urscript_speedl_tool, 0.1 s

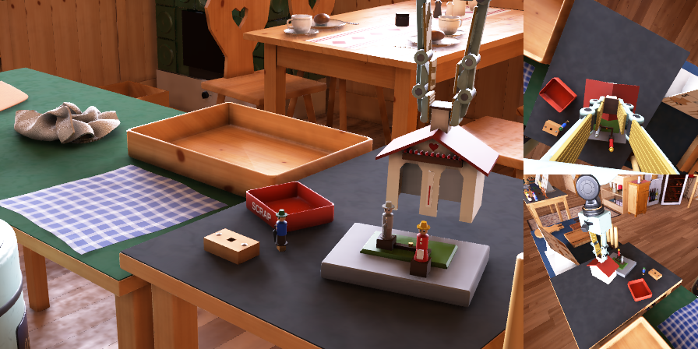R 266 322 1158, -1 100 -1, 91 1 -41, 30. Base. Camera 517, 0 35 94, 100 0 0

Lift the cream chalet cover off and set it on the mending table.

speedl(in_tool([0.010, 0.002, 0.079, 0.00, 0.00, 0.00]), a=5)
rq_move(255)
set_base([0.000, 0.000, 0.00])
